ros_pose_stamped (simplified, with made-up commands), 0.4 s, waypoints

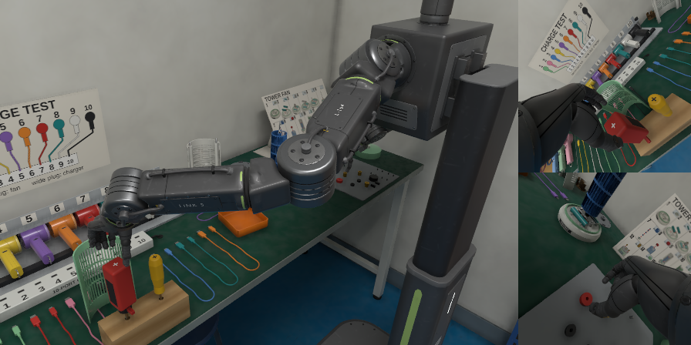R 389 -237 866, 0 1 -100, 97 23 0, 25, tips 13 13 105, 13 65 105, 5 37 62, -8 34 55, -18 32 50. L 280 707 1053, -1 9 -100, -100 4 1, 61, tips 13 -3 104, 18 -76 105, 4 -76 106, -10 -76 102, -23 -75 92. Base. Camera -360 953 1582, 62 -62 -48, -70 -72 2
right_pose: {position: {x: 0.3891, y: -0.2373, z: 0.8656}, orientation: {x: -0.622, y: -0.783, z: -0.003, w: 0.003}}
right_gripper: {position: 0.0253}
right_thumb: {thumb_x: 0.0129, thumb_y: 0.0130, thumb_z: 0.1046}
right_index: {index_x: 0.0128, index_y: 0.0648, index_z: 0.1053}
right_middle: {middle_x: 0.0049, middle_y: 0.0369, middle_z: 0.0620}
right_ring: {ring_x: -0.0084, ring_y: 0.0336, ring_z: 0.0551}
right_little: {little_x: -0.0178, little_y: 0.0325, little_z: 0.0499}
left_pose: {position: {x: 0.2801, y: 0.7068, z: 1.0531}, orientation: {x: -0.691, y: 0.722, z: 0.035, w: 0.027}}
left_gripper: {position: 0.0608}
left_thumb: {thumb_x: 0.0127, thumb_y: -0.0026, thumb_z: 0.1044}
left_index: {index_x: 0.0175, index_y: -0.0758, index_z: 0.1055}
left_middle: {middle_x: 0.0036, middle_y: -0.0762, middle_z: 0.1057}
left_ring: {ring_x: -0.0103, ring_y: -0.0764, ring_z: 0.1025}
left_little: {little_x: -0.0228, little_y: -0.0755, little_z: 0.0915}
base: {forward: 0.0000, left: 0.0000, turn_left: 0.000}

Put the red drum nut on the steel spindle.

right_pose: {position: {x: 0.3890, y: -0.2390, z: 0.8170}, orientation: {x: -0.625, y: -0.781, z: 0.000, w: -0.002}}
right_gripper: {position: 0.0261}
right_thumb: {thumb_x: 0.0128, thumb_y: 0.0126, thumb_z: 0.1046}
right_index: {index_x: 0.0127, index_y: 0.0661, index_z: 0.1053}
right_middle: {middle_x: 0.0049, middle_y: 0.0371, middle_z: 0.0620}
right_ring: {ring_x: -0.0087, ring_y: 0.0336, ring_z: 0.0545}
right_little: {little_x: -0.0176, little_y: 0.0325, little_z: 0.0499}
left_pose: {position: {x: 0.2802, y: 0.7069, z: 1.0529}, orientation: {x: -0.691, y: 0.722, z: 0.035, w: 0.027}}
left_thumb: {thumb_x: 0.0132, thumb_y: -0.0025, thumb_z: 0.1045}
left_index: {index_x: 0.0180, index_y: -0.0756, index_z: 0.1055}
left_middle: {middle_x: 0.0037, middle_y: -0.0770, middle_z: 0.1057}
left_ring: {ring_x: -0.0102, ring_y: -0.0766, ring_z: 0.1025}
left_little: {little_x: -0.0228, little_y: -0.0772, little_z: 0.0906}
base: {forward: -0.0001, left: 0.0001, turn_left: 0.000}
